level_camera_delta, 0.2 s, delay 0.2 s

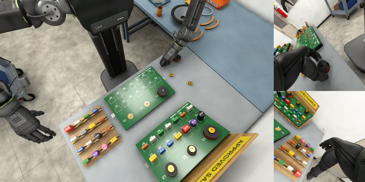R -338 457 46, 0 100 0, 60 0 -80, 81, tips 13 -10 103, 18 89 104, 3 90 105, -11 90 102, -24 88 86. L 175 698 467, 0 100 0, 75 0 66, 49, tips 13 -9 105, 20 -70 105, 5 -70 106, -8 -34 55, -18 -33 50. Base. Camera 702, -2 94 35, 100 2 0

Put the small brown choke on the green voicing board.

R500500500t500500500 L500508500500500500485t500493500i500508500m500509500r500500500l500500500 B500500500
